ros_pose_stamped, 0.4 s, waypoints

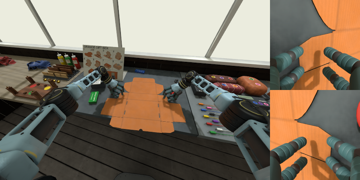R 625 -184 29, 0 53 -85, -1 -85 -53, 30, tips 19 -20 131, 19 26 132, -19 26 132, -19 -21 131. L 628 174 29, 0 -53 -85, 0 -85 53, 30, tips 19 21 131, 19 -26 132, -19 -26 132, -19 21 131. Base. Head 6 43. Camera 135 8 537, 73 7 -68, 10 -99 0
right_pose: {position: {x: 0.6253, y: -0.1844, z: 0.0290}, orientation: {x: -0.961, y: 0.004, z: -0.001, w: 0.276}}
right_gripper: {position: 0.0299}
right_thumb: {thumb_x: 0.0186, thumb_y: -0.0202, thumb_z: 0.1314}
right_index: {index_x: 0.0186, index_y: 0.0259, index_z: 0.1320}
right_middle: {middle_x: -0.0186, middle_y: 0.0259, middle_z: 0.1319}
right_ring: {ring_x: -0.0186, ring_y: -0.0208, ring_z: 0.1311}
left_pose: {position: {x: 0.6281, y: 0.1742, z: 0.0291}, orientation: {x: 0.961, y: -0.001, z: 0.002, w: 0.278}}
left_gripper: {position: 0.0302}
left_thumb: {thumb_x: 0.0186, thumb_y: 0.0208, thumb_z: 0.1309}
left_index: {index_x: 0.0186, index_y: -0.0256, index_z: 0.1321}
left_middle: {middle_x: -0.0186, middle_y: -0.0258, middle_z: 0.1320}
left_ring: {ring_x: -0.0186, ring_y: 0.0206, ring_z: 0.1310}
base: {forward: 0.0000, left: 0.0000, turn_left: 0.000}
head: {pan: 0.100, tilt: 0.749}

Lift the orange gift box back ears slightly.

right_pose: {position: {x: 0.6258, y: -0.1783, z: 0.0452}, orientation: {x: -0.943, y: 0.002, z: 0.000, w: 0.333}}
right_gripper: {position: 0.0165}
right_thumb: {thumb_x: 0.0186, thumb_y: -0.0203, thumb_z: 0.1314}
right_index: {index_x: 0.0186, index_y: 0.0163, index_z: 0.1311}
right_middle: {middle_x: -0.0186, middle_y: 0.0164, middle_z: 0.1311}
right_ring: {ring_x: -0.0186, ring_y: -0.0211, ring_z: 0.1311}
left_pose: {position: {x: 0.6292, y: 0.1686, z: 0.0461}, orientation: {x: 0.942, y: -0.004, z: 0.001, w: 0.335}}
left_gripper: {position: 0.0168}
left_thumb: {thumb_x: 0.0186, thumb_y: 0.0208, thumb_z: 0.1313}
left_index: {index_x: 0.0186, index_y: -0.0164, index_z: 0.1301}
left_middle: {middle_x: -0.0186, middle_y: -0.0157, middle_z: 0.1300}
left_ring: {ring_x: -0.0186, ring_y: 0.0202, ring_z: 0.1313}
